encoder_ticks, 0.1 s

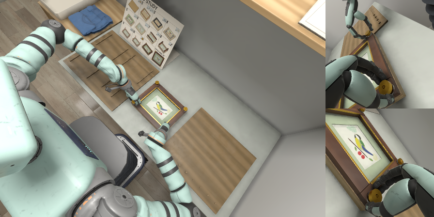R joints 25 50 -55 130 39 -94 94, 362 -158 54, 1 -2 -100, 99 13 0, 26, tips 13 20 104, 21 60 106, 5 59 105. L joints 66 54 -90 111 84 -36 -2, 371 77 56, -1 1 -100, -13 99 2, 28, tips 13 -19 104, 20 -59 105, 6 -59 105. Torso joints 300. Base. Camera 183 -228 871, 31 18 -93, 68 -73 8
2336,2617,1421,3531,2491,974,3119,26,13,20,104,21,60,106,5,59,105,2800,2660,1030,3313,3006,1641,2023,28,13,-19,104,20,-59,105,6,-59,105,300,0,0,2048

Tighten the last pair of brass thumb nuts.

2404,2733,1369,3511,2533,1282,2816,26,13,20,104,20,59,106,5,58,105,2661,2657,1159,3400,2684,1481,2513,28,13,-19,104,20,-58,105,6,-60,106,300,0,0,2048
